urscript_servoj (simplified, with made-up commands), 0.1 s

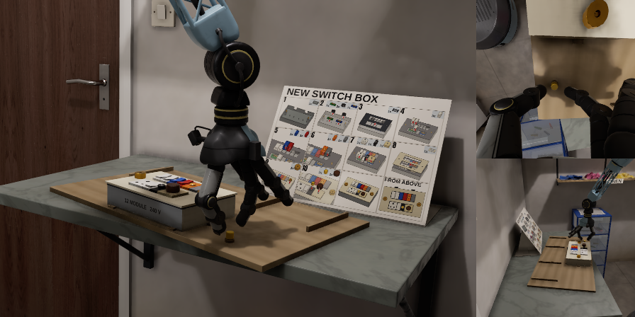R joints 51 44 5 104 -3 30 -30, 521 -491 58, 6 -1 -100, 96 -26 6, 33, tips 0 -29 176, 30 122 159, 0 27 178, -30 125 157. Torso joints 529. Camera -355 -970 374, 86 46 -20, 48 -88 4
servoj([0.8979, 0.7650, 0.0882, 1.8123, -0.0557, 0.5181, -0.5206])
rq_move(200)
set_thumb([0.000, -0.029, 0.176])
set_index([0.030, 0.122, 0.159])
set_middle([0.000, 0.027, 0.178])
set_ring([-0.030, 0.125, 0.157])
set_torso([0.529])

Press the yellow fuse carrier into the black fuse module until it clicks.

servoj([0.8974, 0.7705, 0.0875, 1.8110, -0.0561, 0.5139, -0.5204])
rq_move(206)
set_thumb([0.000, -0.026, 0.176])
set_index([0.030, 0.125, 0.157])
set_middle([0.000, 0.024, 0.178])
set_ring([-0.030, 0.125, 0.156])
